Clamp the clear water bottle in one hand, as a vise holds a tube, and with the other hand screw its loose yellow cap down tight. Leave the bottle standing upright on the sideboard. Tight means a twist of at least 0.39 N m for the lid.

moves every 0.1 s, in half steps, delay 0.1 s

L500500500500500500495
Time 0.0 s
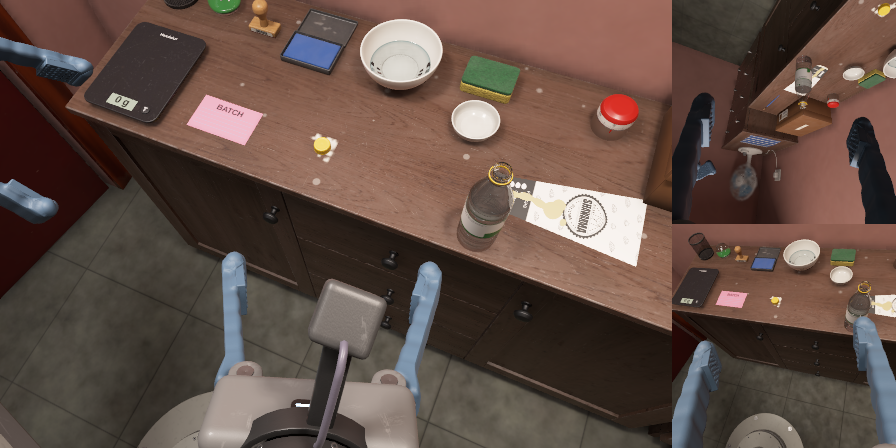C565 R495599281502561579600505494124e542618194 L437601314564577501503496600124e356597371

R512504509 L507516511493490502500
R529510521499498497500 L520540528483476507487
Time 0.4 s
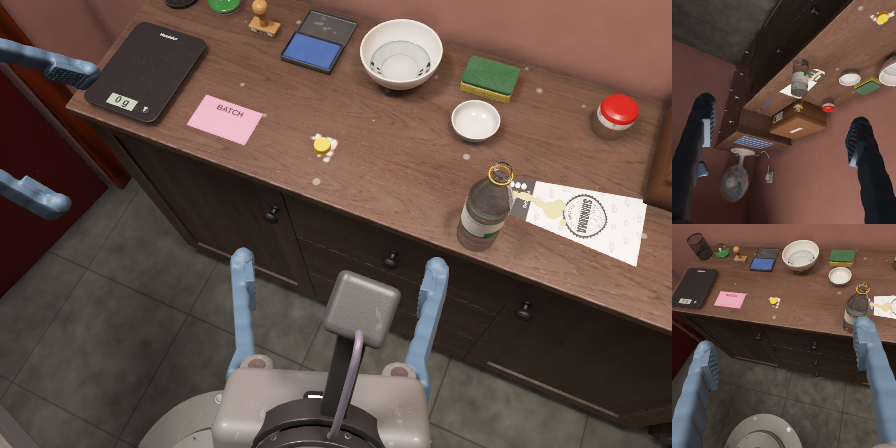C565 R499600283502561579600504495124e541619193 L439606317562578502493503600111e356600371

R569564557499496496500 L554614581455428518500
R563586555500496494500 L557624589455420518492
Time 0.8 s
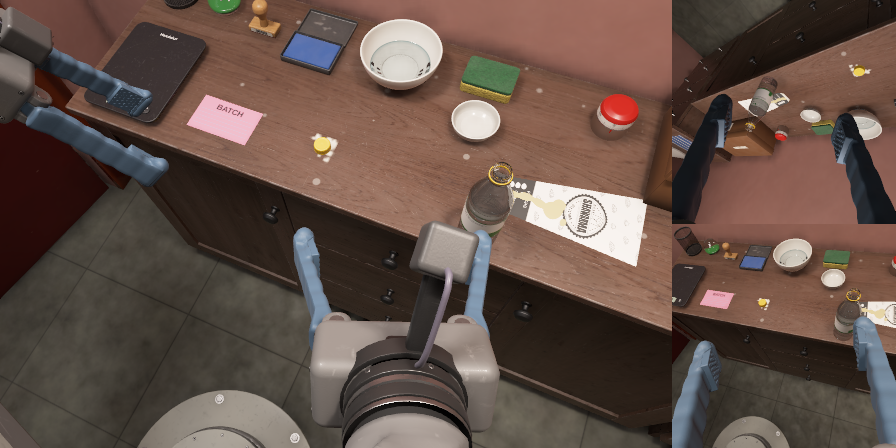C565 R508609291501562578600502497124e540626190 L447622328553584504459521589095e357609371

R553620547501496492500e470578466 L558628598462418516500
R562622552502496490500e470576470 L560626600467418516493
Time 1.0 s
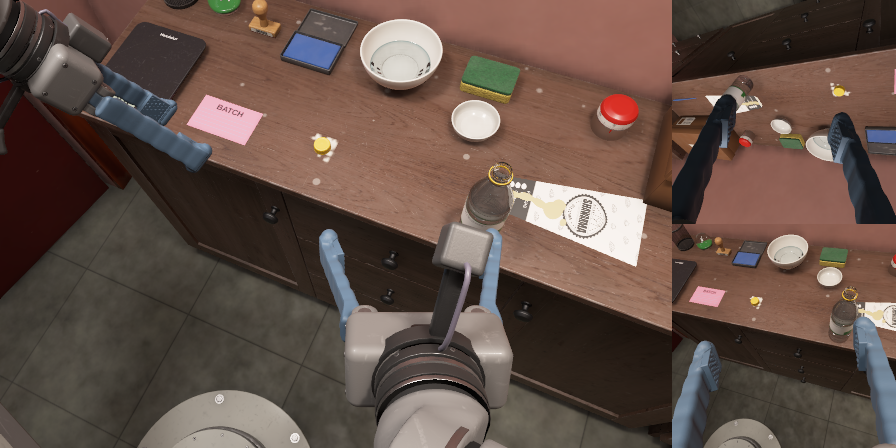C565 R513621295501562579600500499124e537635186 L453634338546588506435529570088e360617371

R571620557503496491500 L560624600469420516500
R576620561505494491500 L561622603472422518494
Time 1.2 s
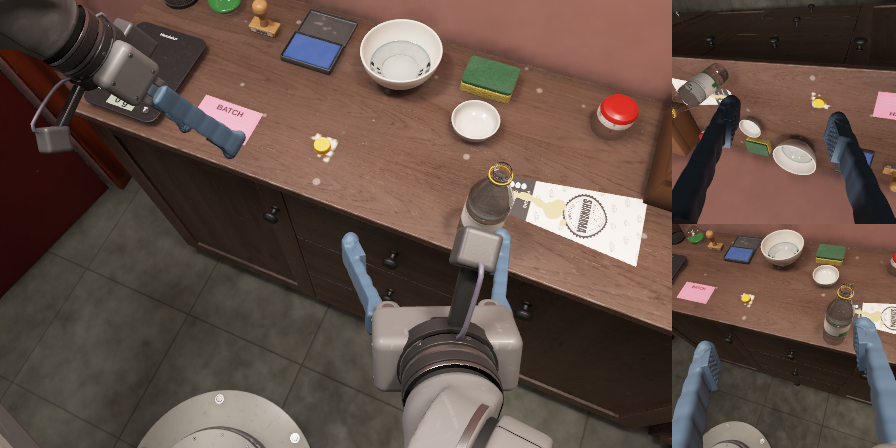C565 R517628299501562579600498500124e536638185 L457642343542590507424531557081e361619371

R576618559505494493500 L563620603474424518500e553534489
R574618559506494496500 L564620604476426519495e559516489
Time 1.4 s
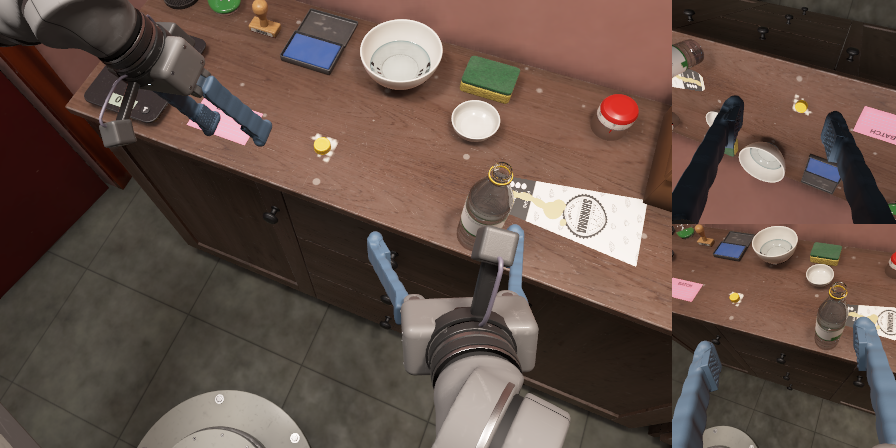C565 R523637303501561580600496502124e533643184 L462651351535593507412531537075e365624370

R573616558508494496500 L565620602480428520500e570504489
R569616557509492499500 L565620602482430521495e580500484
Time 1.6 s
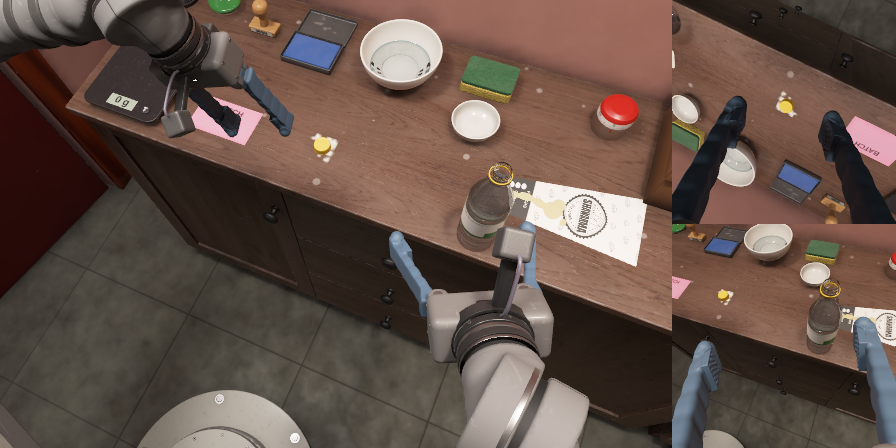C565 R529646308500560580600494504124e531649183 L467661359529596507405527517070e369626369

R568618554511490500500 L565622598484430522500e594506476
R566620554512490502500 L562626595486432522500e606504470
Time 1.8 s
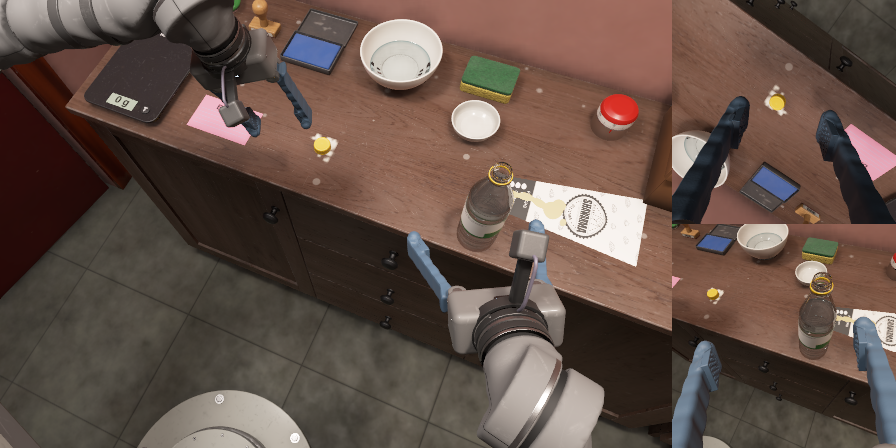C565 R534656312498558582600494506124e528654184 L472670367521598506402521497065e375626368

R561618550513488505500 L554624581487438523500e612510462
R556614546514488509500 L544620567488446521500
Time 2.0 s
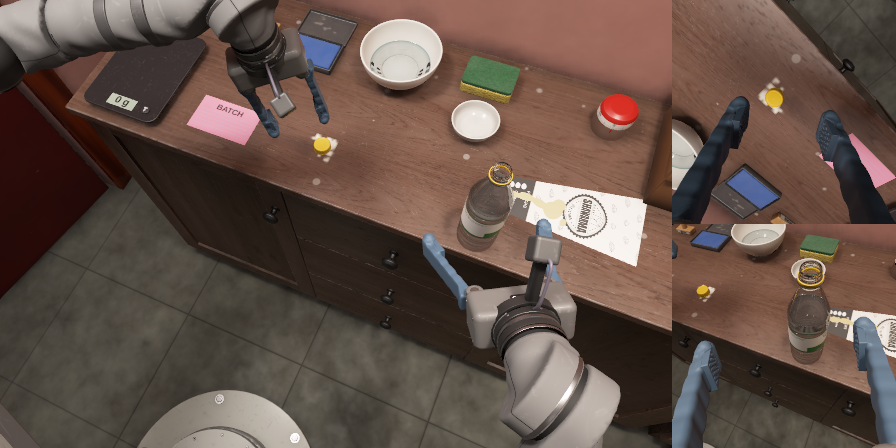C565 R541668317494554584599495510124e524661187 L478683376511599504404512474065e388626364

R544598537513488511500 L530604547491456518500
R534580529513488511500 L518586528493468514497
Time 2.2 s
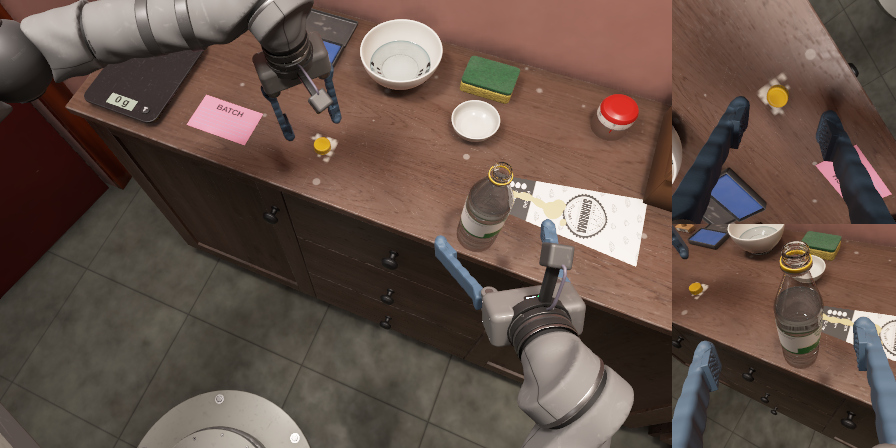C565 R544674320491552585599497513124e523663189 L480690379506600503407507464065e392627362

R520554520 L510558514494480511500
L506532506
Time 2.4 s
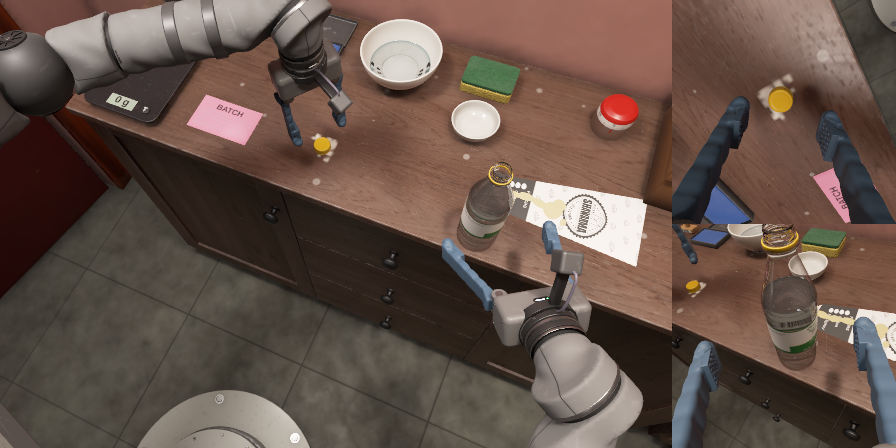C565 R547681322485548587599499517124e521667193 L482698381501600500411501455062e401630357

L504514501499496502500
hold
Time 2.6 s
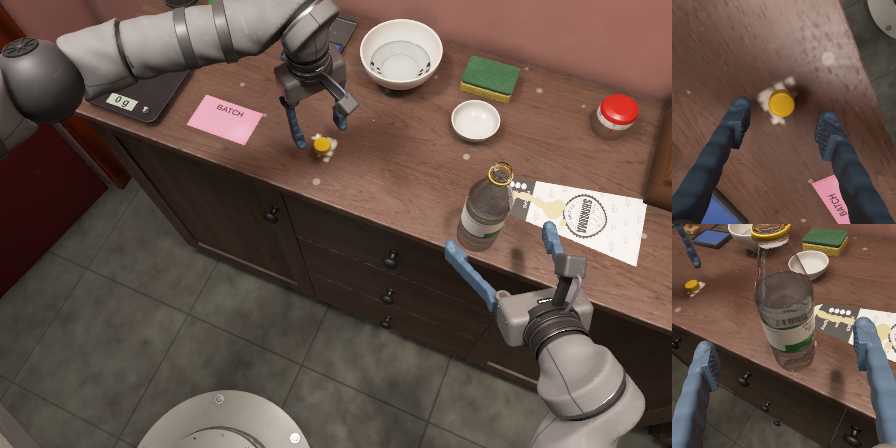C565 R548683323485547587598500517124e520668193 L482699382500600499411500454062e403630356

L500500500
R500500500
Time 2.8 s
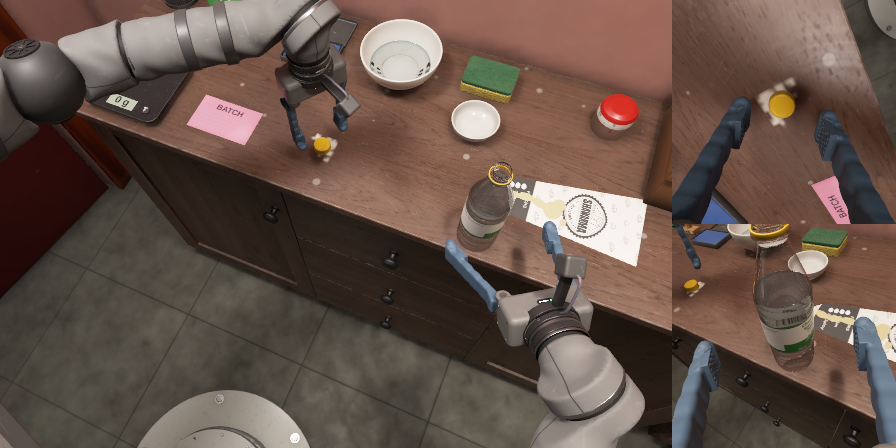C565 R548683323485547587599500517124e520668193 L482700382500600500412500453062e403630356

hold
hold
R501502503500500500497 L500502500500500500497
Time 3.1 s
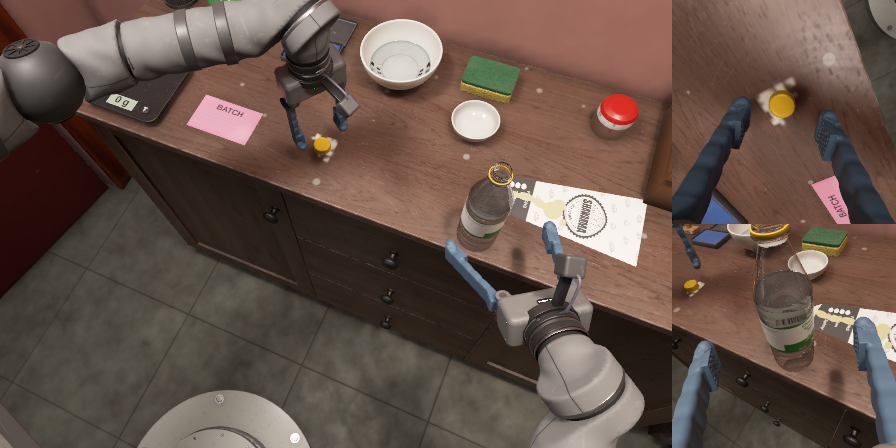C565 R548683323485547587599500517124e520668193 L482699382500600500412500453062e403630356

R499512521 L501514504
R495524543499500502485 L500528506500500500493
R492536563 L499540508
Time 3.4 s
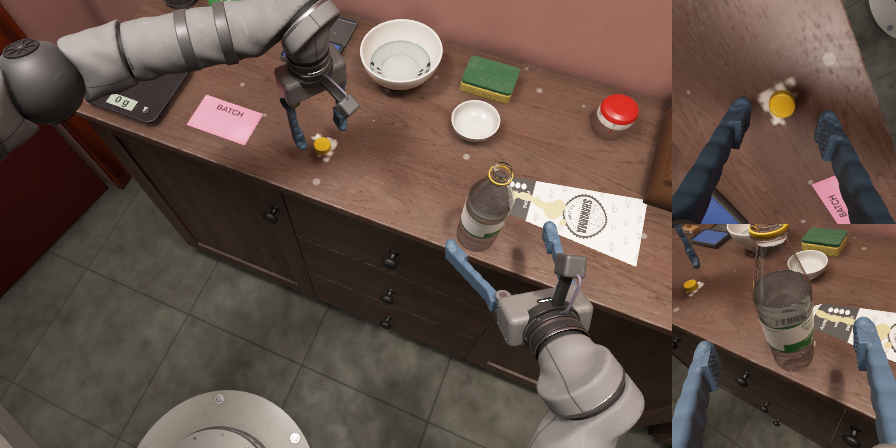C565 R548684324485547587598500517124e520668196 L482700382500600500412500453062e403631355

R492542574500500500472 L500546506500500500487
R491542573 L499544504
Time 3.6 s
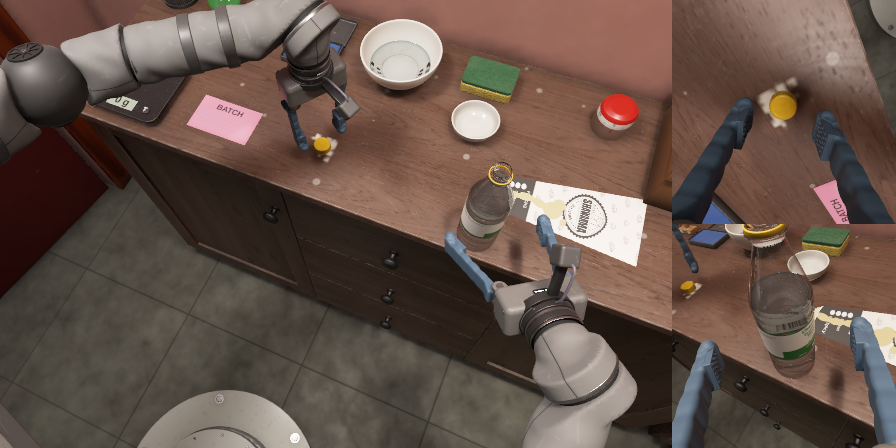C565 R547686328485547587598500517109e520669198 L482703383500600500412500453055e403631355

R489536566500500500492e483518566 L499540502501500498497
R492528552 L499532502
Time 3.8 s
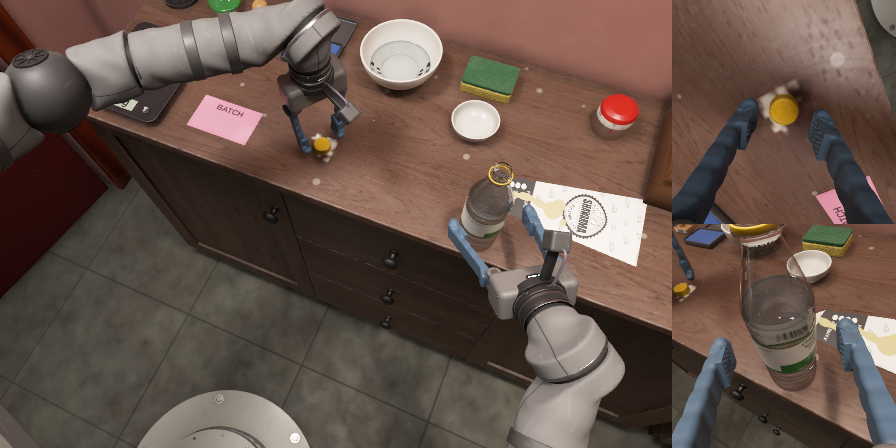C565 R547690335484547587598500518091e518671206 L482707383500600500412500453046e404634354

R492522540500500500500 L500526500
L500516500500500500500
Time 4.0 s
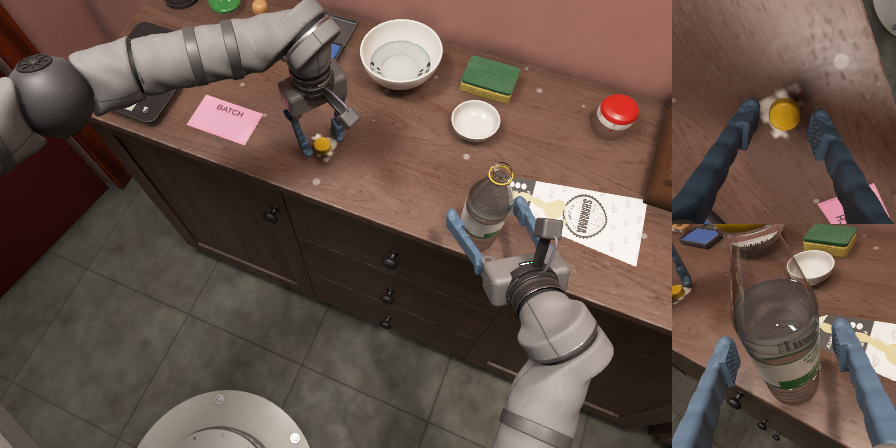C565 R546692339484547587598501518088e517672210 L482710383500600500412500453046e404635353

R498506512
L500502500
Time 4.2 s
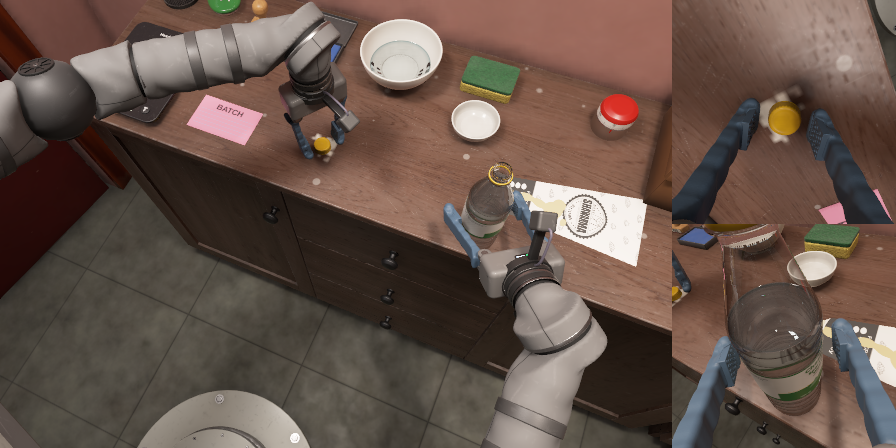C565 R545693341484547587598501518088e517672211 L482711383500600500412500453046e404636353

R499500502500500500463 L500500500500500500478
hold
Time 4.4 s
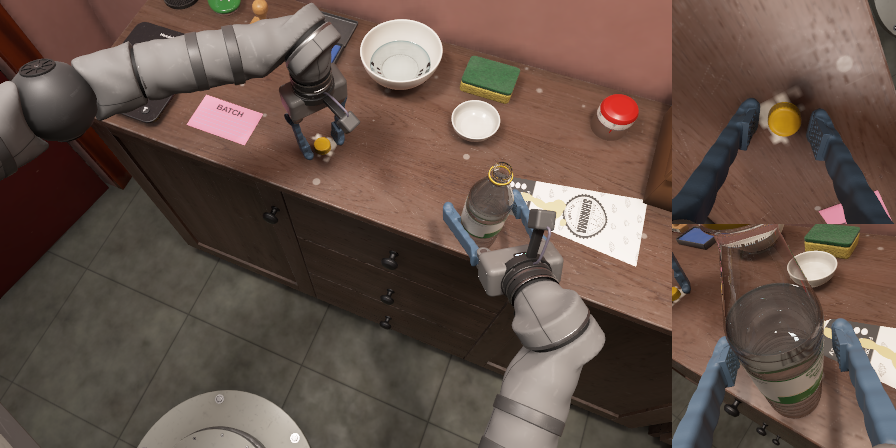C565 R545693342484547587598500518088e517672212 L482711383500600500412500453046e404636353

hold
hold
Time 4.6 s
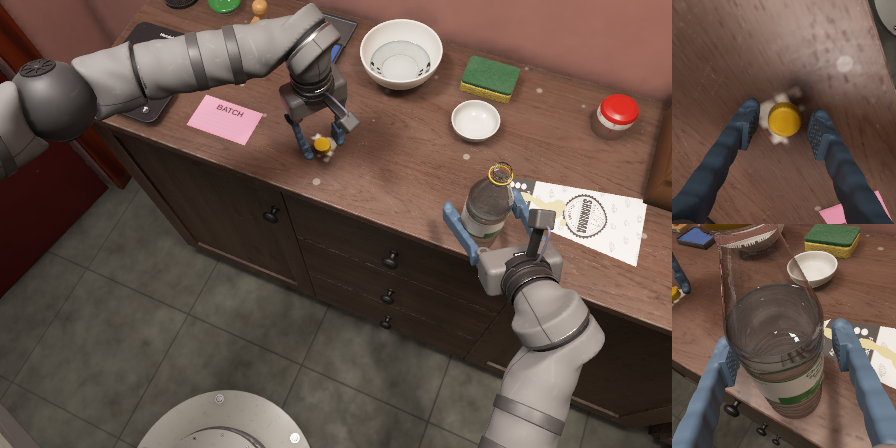C565 R545693342484547587598500518084e517672212 L482711383500600500412500453037e404636353

hold
hold
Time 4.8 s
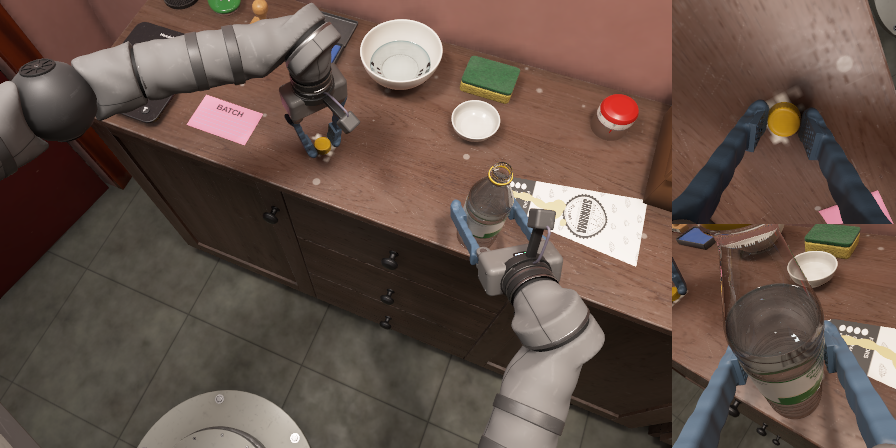C565 R545693342484547587598500518057e517672212 L482711383500600500412500453030e404636353

hold
hold
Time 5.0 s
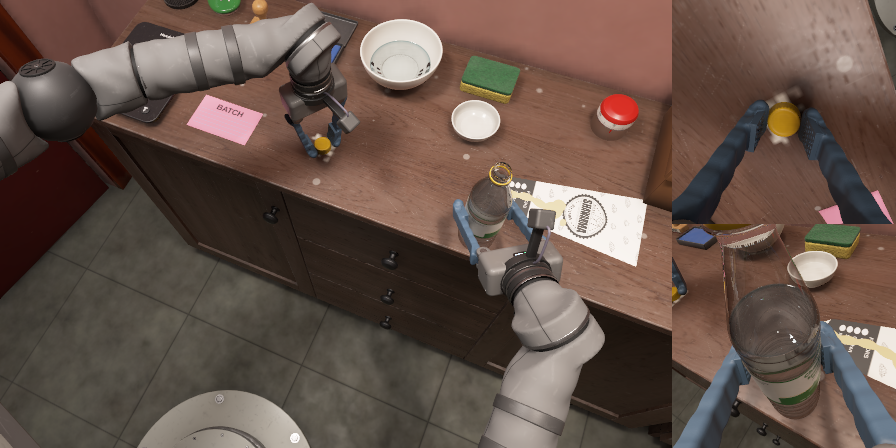C565 R545693342484547587598501518054e517672212 L482711383500600500412500453030e404636353

R500498500500500500493 L500474500500496500500
R497494501 L502442501500490500500
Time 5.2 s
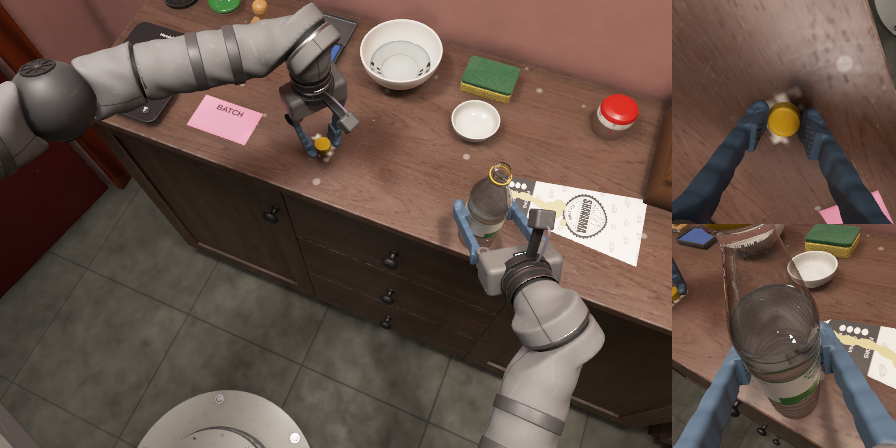C565 R545693342484547587598500518054e517672212 L482711383500600500412500453030e404636353

R490492505 L503404499500482500500
R481488510500500500504 L503378497500474500500
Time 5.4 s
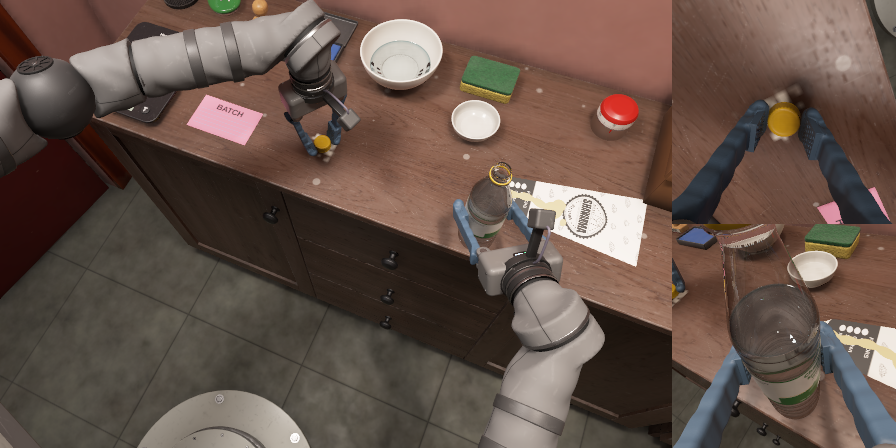C565 R545693342484547587598501518054e517672212 L482706383501600500413501451030e403632355

R469484516 L506358494500462500500
R455484524500500500504 L510346491499452502500
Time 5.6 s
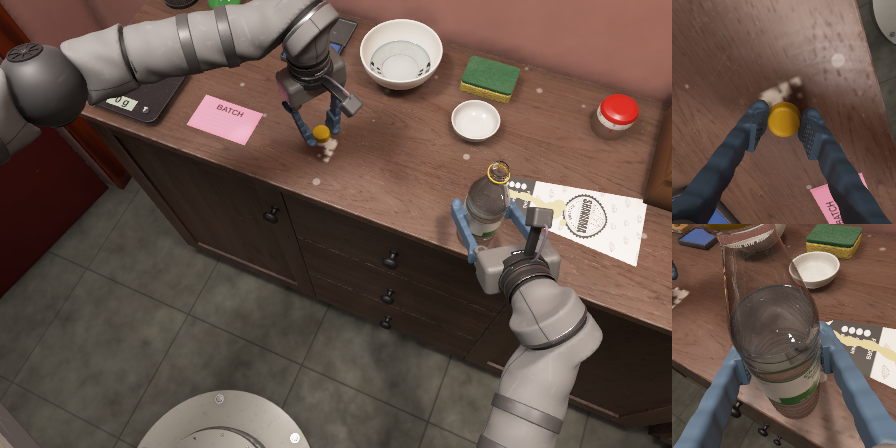C565 R544693342484547587598501518053e517672212 L482699383501600500416501446030e403630356

R437484533 L514342486499442502500
R421486542 L521342478499432502500
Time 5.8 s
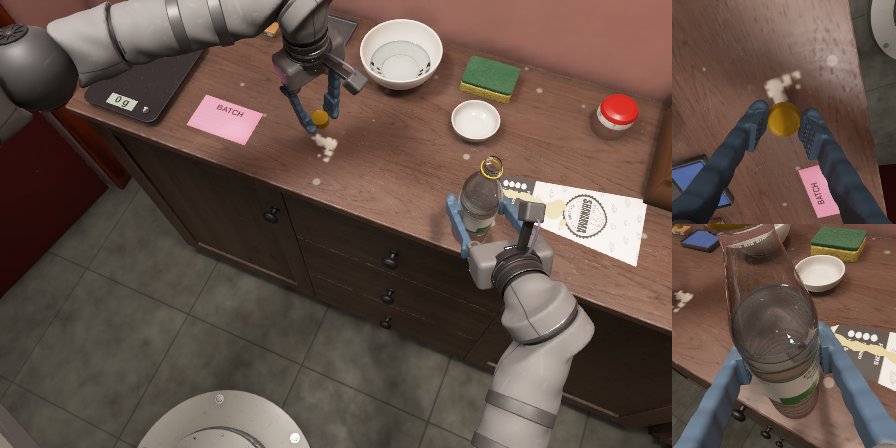C565 R541692344484547587598500518052e516672213 L483688383501600501423501437030e402624357

R403488552 L531348468500420500500
R385492559e460528541 L543358458498408499500e546406474
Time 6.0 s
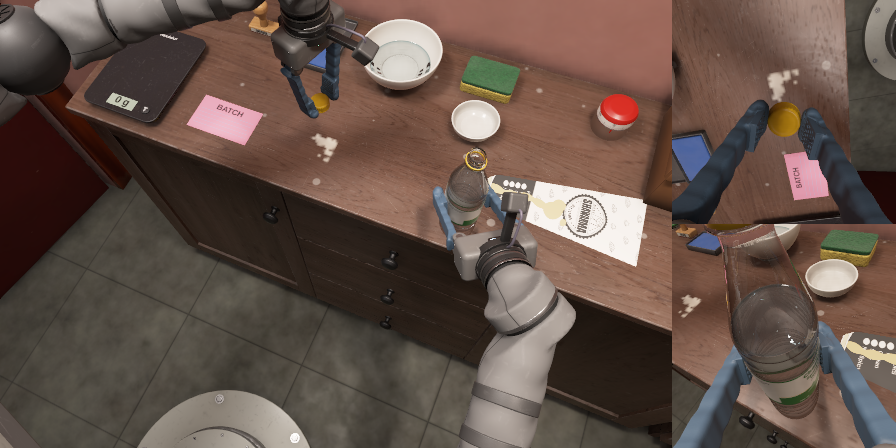C565 R536691347484547587598501518051e515673214 L484675381500600501435501424030e404617358

R372496566 L559380443500402500500
R367502569 L571404432500398500500
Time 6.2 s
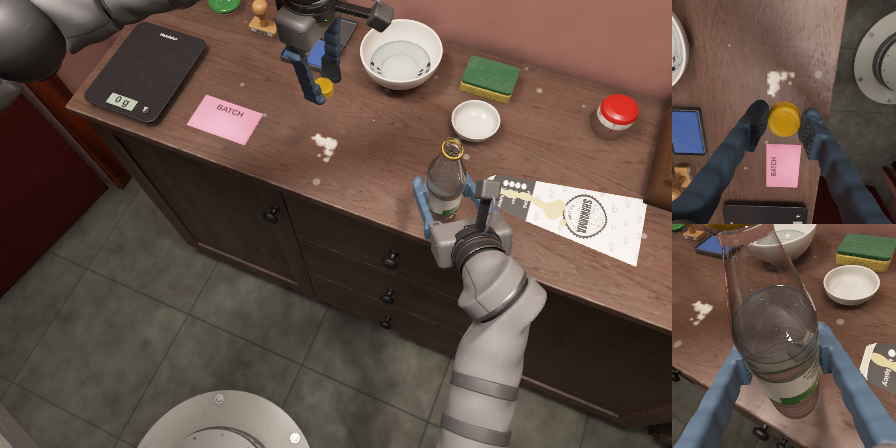C565 R525690353484547587598501518051e511676219 L488661377500600500460500408030e409606354

R378506562 L578438424500406500500e579452435
R398512553 L578468424500416500500e576470430
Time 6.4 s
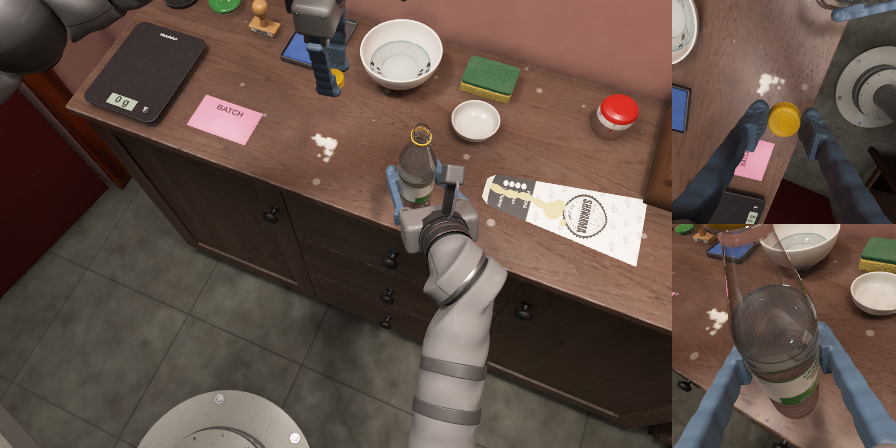C565 R515691359484547587598501518051e507679224 L494653372500600500487500401030e416602349

R428512536 L566494435500436500500
R456514520 L553508447500456500500
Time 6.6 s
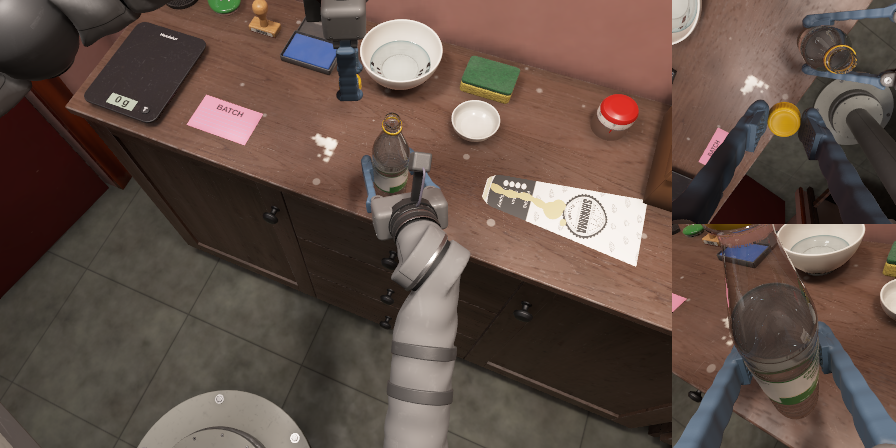C565 R508691362484547587598500518051e505680226 L498651367500600500505500400030e419601346

R480510510 L533510467500476500500
L517508483501488498500
